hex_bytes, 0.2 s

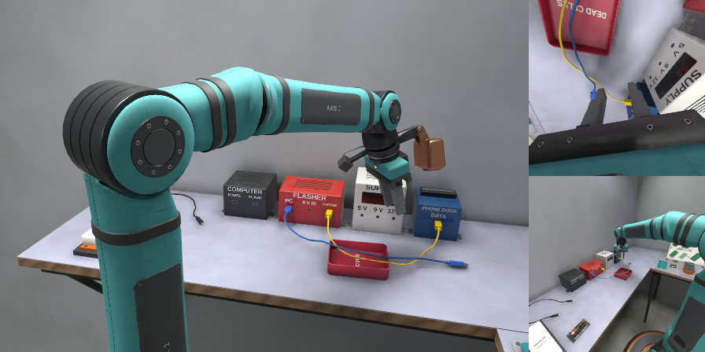R 289 421 933, 30 95 9, -28 -1 96, 36. Camera 543, 0 36 93, 100 0 0

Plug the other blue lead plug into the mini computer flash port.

65B6B69098BD80DA37AC8
